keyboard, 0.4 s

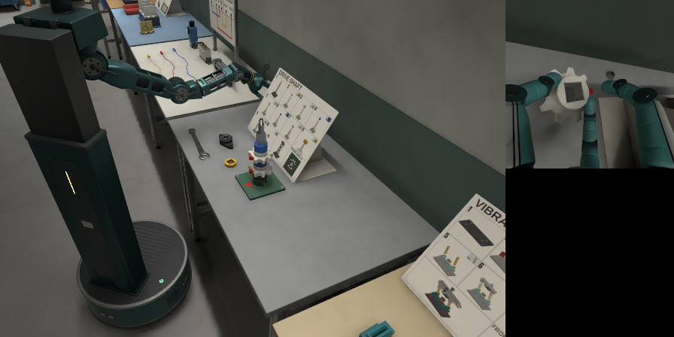R 117 753 1499, 79 60 -9, -5 -8 -100, 45, tips 0 -52 153, 24 14 153, -10 6 154. Base. Camera 839, 1 62 79, 100 -1 0

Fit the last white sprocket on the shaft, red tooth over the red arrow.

> a43 r77 s16 k1 e12 x15
